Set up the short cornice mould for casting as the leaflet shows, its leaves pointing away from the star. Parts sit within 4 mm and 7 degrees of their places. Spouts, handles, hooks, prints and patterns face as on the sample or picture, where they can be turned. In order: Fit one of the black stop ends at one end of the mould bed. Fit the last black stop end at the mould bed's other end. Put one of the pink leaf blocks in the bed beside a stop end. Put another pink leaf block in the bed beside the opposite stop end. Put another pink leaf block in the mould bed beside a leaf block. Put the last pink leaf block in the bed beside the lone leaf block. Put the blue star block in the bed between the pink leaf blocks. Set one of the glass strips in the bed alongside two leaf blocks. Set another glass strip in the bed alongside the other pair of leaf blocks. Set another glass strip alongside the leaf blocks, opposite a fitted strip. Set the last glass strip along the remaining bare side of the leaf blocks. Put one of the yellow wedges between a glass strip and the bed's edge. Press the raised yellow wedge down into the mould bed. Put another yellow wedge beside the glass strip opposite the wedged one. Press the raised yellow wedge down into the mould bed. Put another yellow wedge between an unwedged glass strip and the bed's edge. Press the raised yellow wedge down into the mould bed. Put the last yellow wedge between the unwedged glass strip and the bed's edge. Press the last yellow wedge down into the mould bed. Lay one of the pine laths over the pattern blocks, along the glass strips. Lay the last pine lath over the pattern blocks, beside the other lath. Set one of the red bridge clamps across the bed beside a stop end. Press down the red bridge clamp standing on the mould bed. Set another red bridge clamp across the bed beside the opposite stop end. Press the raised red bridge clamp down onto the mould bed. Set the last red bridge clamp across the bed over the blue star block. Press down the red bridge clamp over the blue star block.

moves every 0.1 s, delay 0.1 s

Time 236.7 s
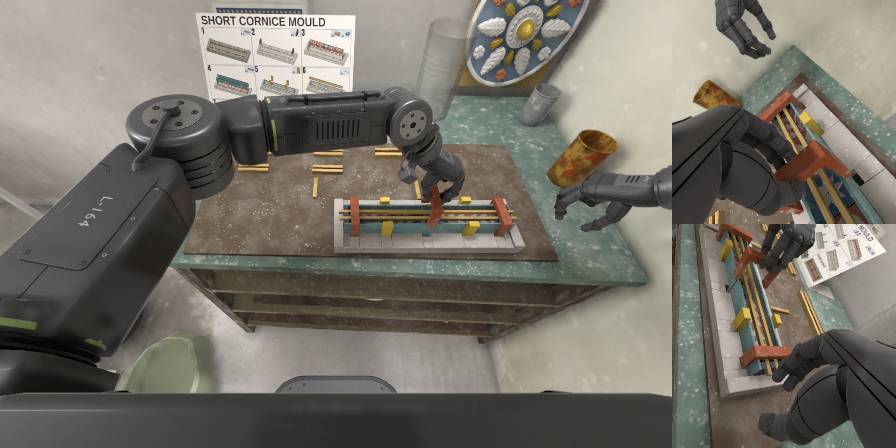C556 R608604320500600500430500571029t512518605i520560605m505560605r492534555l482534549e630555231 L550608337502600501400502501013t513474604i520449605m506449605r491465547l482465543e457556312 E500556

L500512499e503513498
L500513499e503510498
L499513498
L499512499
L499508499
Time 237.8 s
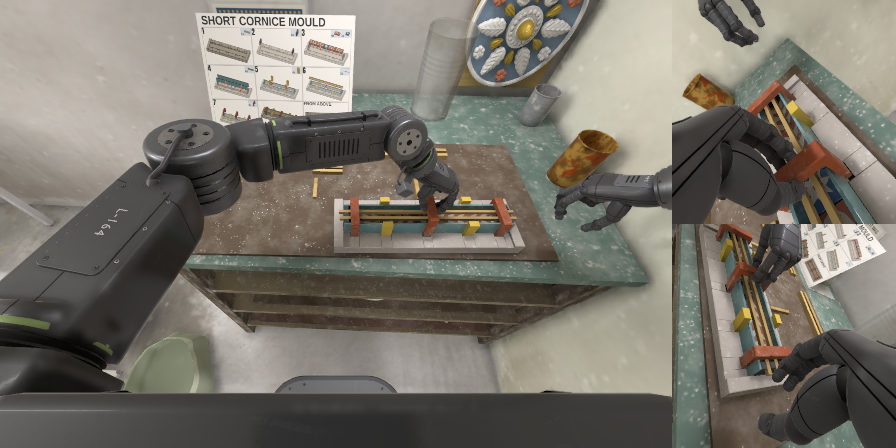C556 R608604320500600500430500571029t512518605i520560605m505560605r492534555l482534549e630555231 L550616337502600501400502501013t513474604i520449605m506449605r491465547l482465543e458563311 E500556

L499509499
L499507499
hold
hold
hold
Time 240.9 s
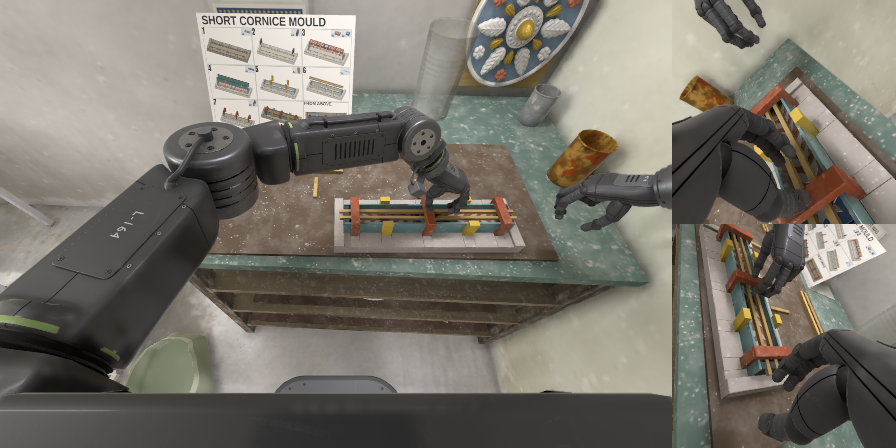C556 R608604320500600500430500571029t512518605i520560605m505560605r492534555l482534549e630555232 L555615337501600501400501501029t512482604i520440605m506440605r492466556l482467550e463563310 E500556

L472455489e467473507
L463454487
L458455486
L458459485
L463470487
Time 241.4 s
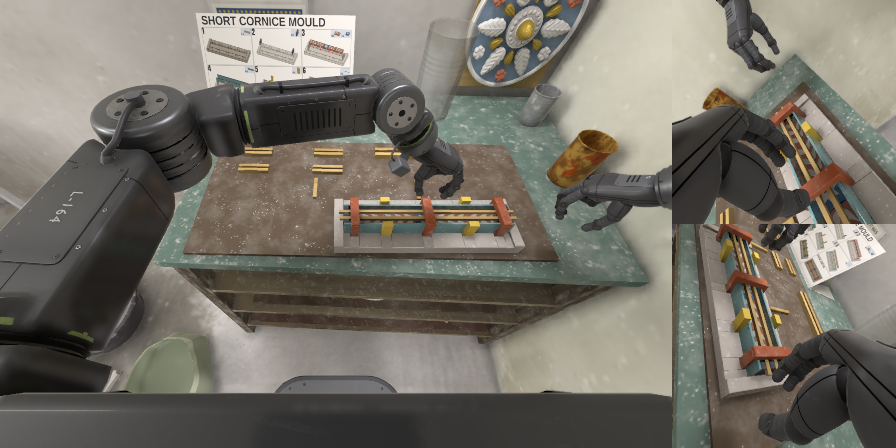C556 R608604320500600500430500571029t512518605i520560605m505560605r492534555l482534549e630555231 L544598333503600501400503500029t513482605i520440605m506440605r492466556l482467550e448552313 E500556

L471483489
L483492494
L492497497
hold
hold
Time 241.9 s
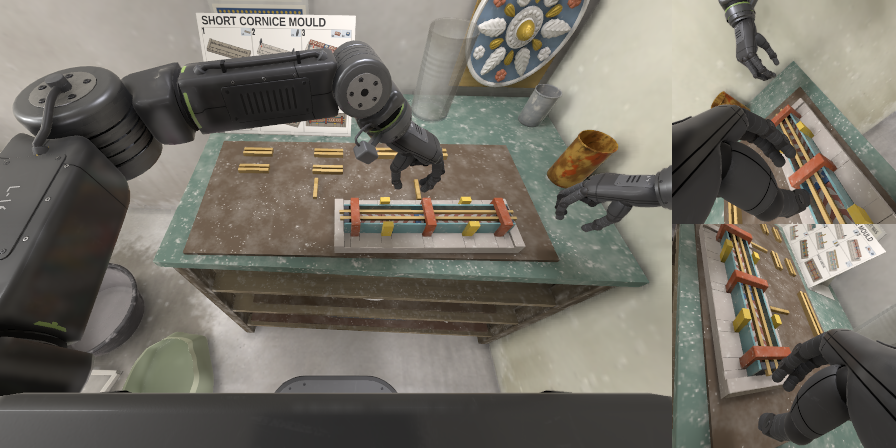C556 R608604320500600500430500571029t512518605i520560605m505560605r492534555l482534549e630555231 L533590329503600501400503501029t513482605i520440605m506440605r492466556l482467550e437549312 E500556

hold
hold
hold
hold
hold
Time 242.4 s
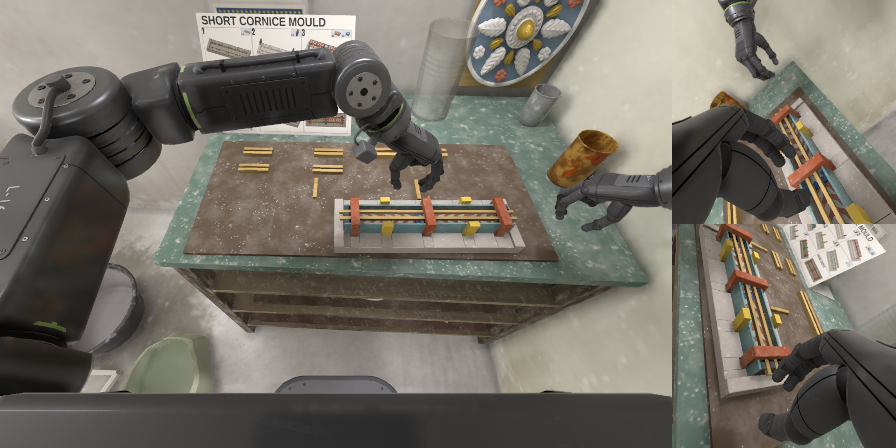C556 R608604320500600500430500571029t512518605i520560605m505560605r492534555l482534549e630555231 L533590329503600501400503501029t513482605i520440605m506440605r492466556l482467550e437549312 E500556

hold
hold
hold
hold
hold
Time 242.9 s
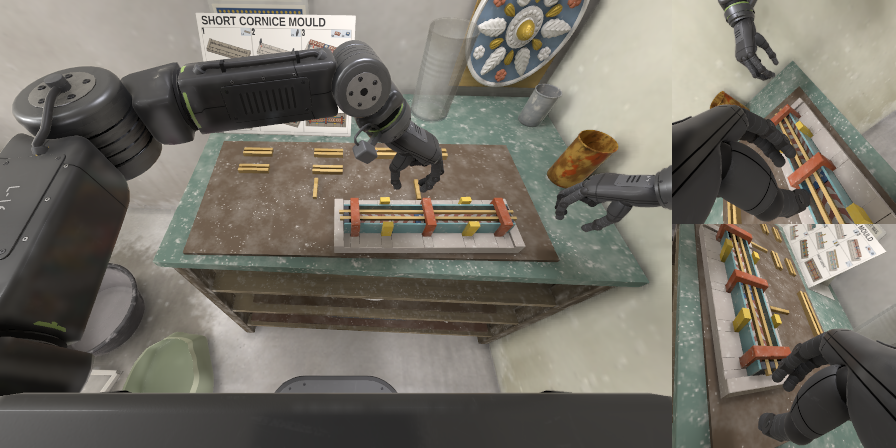C556 R608604320500600500430500571029t512518605i520560605m505560605r492534555l482534549e630555231 L533590329503600501400503501029t513482605i520440605m506440605r492466556l482467550e437549312 E500556

done
